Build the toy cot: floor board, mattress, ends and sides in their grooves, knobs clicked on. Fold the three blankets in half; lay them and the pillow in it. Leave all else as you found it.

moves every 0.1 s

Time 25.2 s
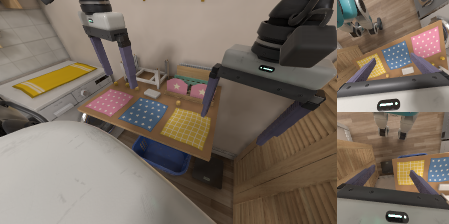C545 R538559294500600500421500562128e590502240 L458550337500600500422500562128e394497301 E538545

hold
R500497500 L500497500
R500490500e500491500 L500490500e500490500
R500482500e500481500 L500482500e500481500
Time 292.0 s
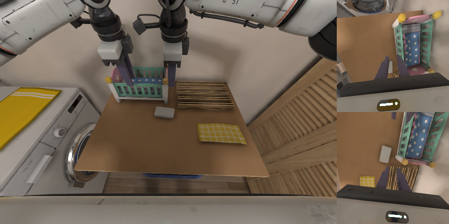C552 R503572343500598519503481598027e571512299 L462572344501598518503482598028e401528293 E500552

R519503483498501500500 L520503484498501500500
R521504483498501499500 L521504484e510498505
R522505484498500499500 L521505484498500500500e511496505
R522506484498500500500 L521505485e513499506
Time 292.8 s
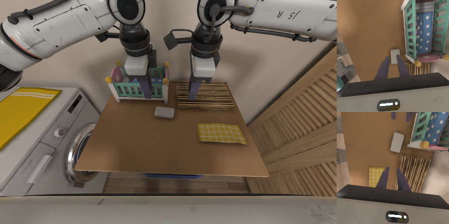C552 R521576330500599515505485599027e592514293 L480576331500599515504485599028e412528298 E500552

R524509486498500500500 L524510487
R524509486 L524510487499501500500
R524510486498500499500 L525510487498501500500
R525511487 L525510487
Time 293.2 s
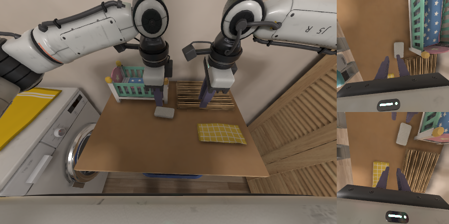C552 R533581323500599513504487599027e603517288 L492581325500599513505487599028e420530301 E500552

R525511487498501500500 L525511487499500499500
R525511487 L525511487499501499500
R524512487 L524512488498501500500
R524512487498500499500e520505482 L524512488e521502504
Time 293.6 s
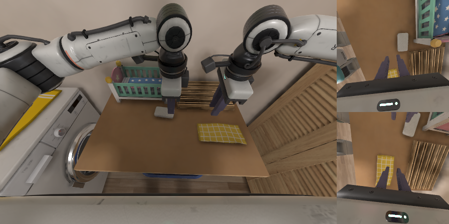C552 R544586317500599512505488599027e613521280 L503586319501599511506489599028e429532302 E500552

R524512488e518504482 L524512488499500500500
R524512488498501500500 L524512488
R524513488 L524513488499500500500
R523513488 L523513489
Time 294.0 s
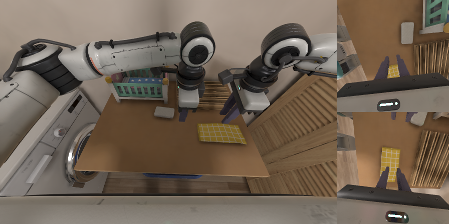C552 R554591312500600509506491599027e621524272 L514591314500600509506491599028e439534303 E500552

R522513488499500500500 L523513489499501499500
R522513488498500500500 L522513489498501499500
R521513489 L521513489
R521513489498501500500 L521513489499500500500
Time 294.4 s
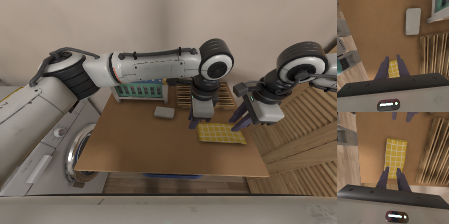C552 R564597306500600507506493600027e628528262 L523597309500600507506493600028e448537302 E500552

R522514488 L522514488
R523515487 L523515487
R523516487 L523516487499500500500
R521518488499500499500 L521518489
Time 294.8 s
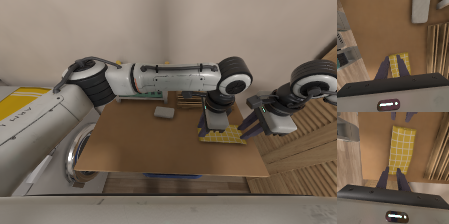C552 R574603301500600506507494600027e633532251 L533604304500600506506494600028e458541300 E500552

R516520492 L515520492
R510521495499500500500 L509521495
R504520498 L504520498e503507498
R502519499 L502519499
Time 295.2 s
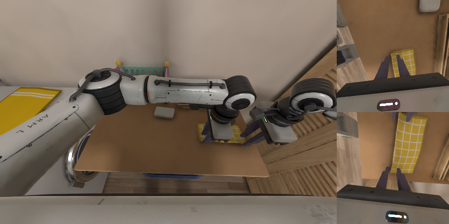C552 R579613299500600505507495600027e634534246 L538613301500600505506495600028e463545299 E500552

R500515500 L500515500
R499510500 L500510500
R500505500
L500501500
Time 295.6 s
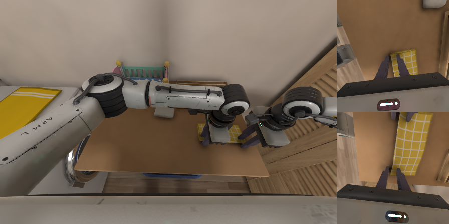C552 R579618298500600505507495600027e634535247 L538617301500600505506495600028e463547298 E500552

hold
hold
R500500500 L500501500
R500501500 L500502500
R500502500 L500502500
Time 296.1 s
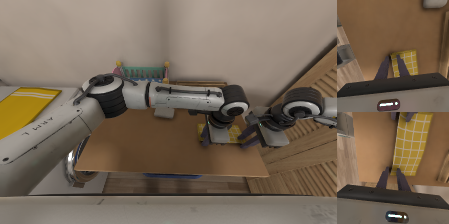C552 R579618298500600505507495600027e634536247 L538618301500600505506495600028e463548298 E500552

R500503500 L500502500
R500503500 L500502500
L500503500
R500503500 L500504500
L500504500499500500500
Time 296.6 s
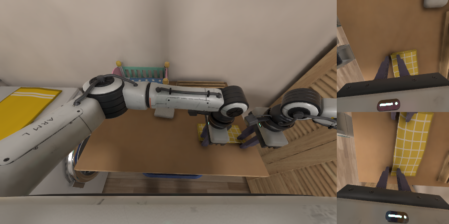C552 R579618299500600505507495600027e634536247 L538619301500600506506494600028e463548298 E500552

L500503500
R500502500
hold
hold
R500502500499500500497 L500503500500500500496
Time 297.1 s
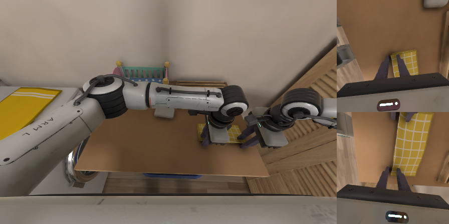C552 R579618299500600505507495600027e634536247 L538618301500600505506495600028e463548298 E500552

hold
R500502501500500500492 L500503501499500500492
R500502501 L500503502
R500502502499499501496 L500503503500500500488
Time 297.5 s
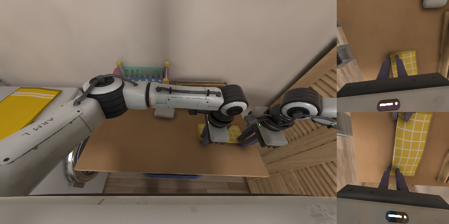C552 R579618299501600505507495600016e634536248 L538618302500600505506495600016e463548298 E500552

R500502503 L500503503
R500502503500500500494 L500503502499500500494
R500502503 L500503503
R500502502499500500497 L500503503500500500496
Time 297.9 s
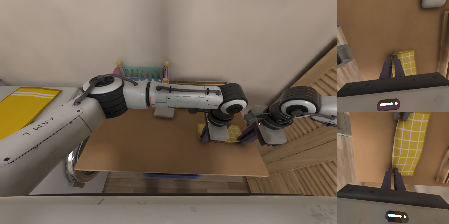C552 R579618300501600505507495600007e634536249 L538618303500600505506495600008e463548298 E500552

R501502503 L500503504
R501502504 L500503505
R501502505 L500503506
L500503506
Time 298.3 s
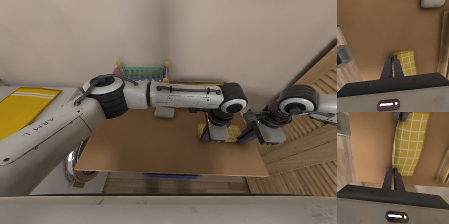C552 R579618301501600504507496600007e634536250 L539618303500600505507495600008e463548298 E500552

R500502504 L500503506
hold
R501502503
hold
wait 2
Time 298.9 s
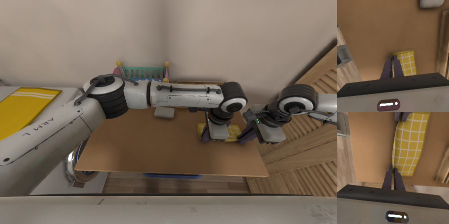C552 R579618302500600504507496600007e633536250 L539618304500600505507495600008e463548298 E500552

R500499502 L499500504
R500496502 L499497504
R500491502 L499492503
R500486502 L500486503500500500495
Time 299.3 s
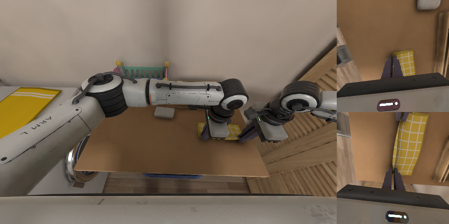C552 R579615302500600504507496600007e633535249 L538616305500600505506495600005e463547298 E500552

R500483504 L500482504
R499481506 L499481506
R499480509 L499481509
R498481510 L499480510
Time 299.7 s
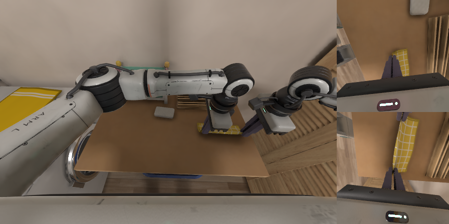C552 R579607305500600504507496600007e633534251 L538607308500600505506495600003e463543299 E500552

R498481510 L498481509
R498482509501499500500 L497481509
R495482508 L496482508501500500500
R493482508501500500500 L494482508502500500500
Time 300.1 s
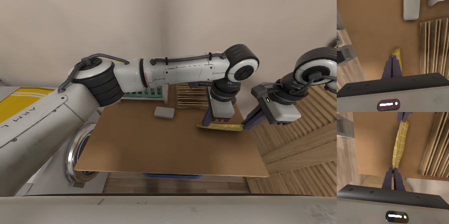C552 R577598309500600506506494600007e632532254 L536599312500600506506494600003e462539299 E500552

R491483508502501500500 L491483508502500500500
R489483507 L489483507
R487483507502500500500 L487483506501500500500
R486484506 L486484506502500500500e486488503
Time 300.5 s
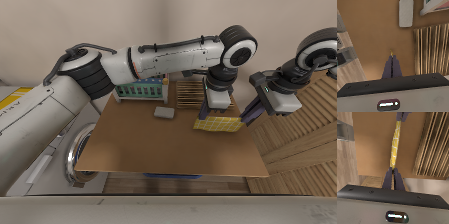C552 R572591312500600508506492599007e630529258 L531591315501600508506492599003e458535301 E500552

R487486505501500500500 L487486505
R488488504501500500500 L488488504501500500500
R491492502501500500500 L491492503
R494495502e497494504 L493495502
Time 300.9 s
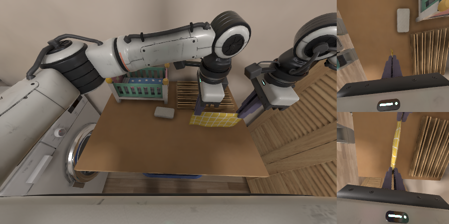C552 R567587313500600510506490599007e627527263 L527587316501600510506490599003e452532302 E500552

R497498501 L496497500
L499499500
hold
hold
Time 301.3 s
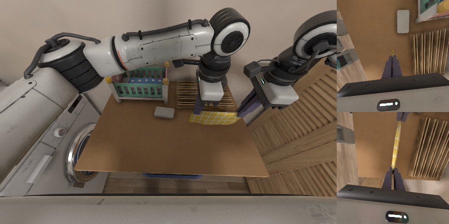C552 R567586314500600510506490599007e627526263 L526586316501600510506490599003e452531302 E500552

R500500500 L500500500501500500500
hold
hold
hold
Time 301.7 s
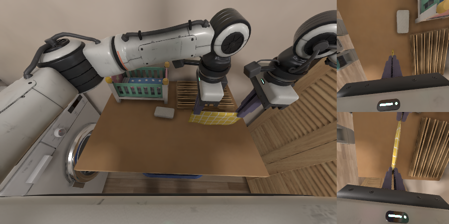C552 R567586314500600510506490599007e627526263 L526586316501599510506490599003e452531302 E500552

hold
hold
hold
hold
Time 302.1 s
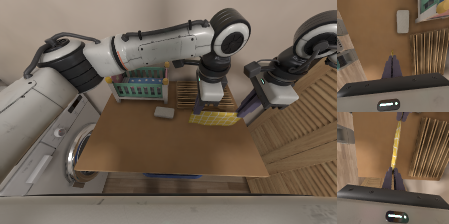C552 R567586314500600510506490599007e627526263 L526586316501599510506490599003e452531302 E500552

hold
hold
hold
hold
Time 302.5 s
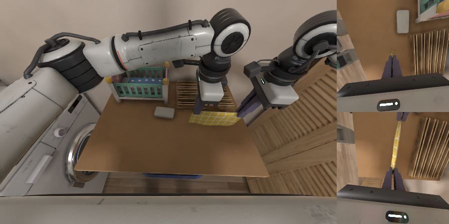C552 R567586314500600510506490599007e627526263 L526586316501599510506490599003e452531302 E500552

hold
hold
R497498501 L497499500
R494496501 L493497501
R489494502 L489494502
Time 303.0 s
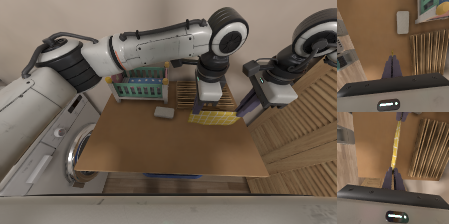C552 R565585314500600510506490599007e626525264 L525586317501599511506489599003e450531302 E500552

R485492503501499500500 L486491502
R481490504 L481489504501500500500
R478489504501500500500 L478489505
R476488505501500500500 L476489505
